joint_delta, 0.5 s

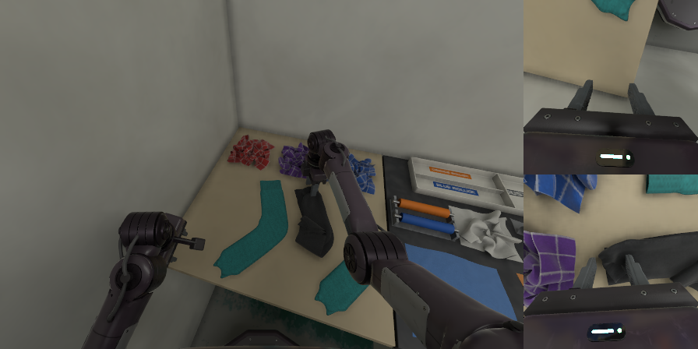R joints 42 -2 -1 49 -15 -95 -80, 632 -182 824, -7 -1 -100, -99 -12 7, 48. L joints -19 15 -10 134 19 -98 72, 379 230 891, 27 6 -96, -93 27 -24, 58. Torso joints 758. Base. Head 0 49. Camera 133 1 1466, 66 0 -75, 0 -100 0

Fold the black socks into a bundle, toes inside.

R494501497495500511502500 B500500500
